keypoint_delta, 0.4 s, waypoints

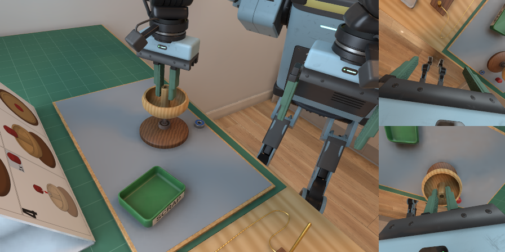R -23 304 488, 0 100 -1, -93 0 38, 19. L 233 250 335, 0 100 0, -86 0 51, 110. Base. Camera 426, 6 63 78, 100 -9 0

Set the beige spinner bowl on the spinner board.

R497443502481500508516500495 L500500500
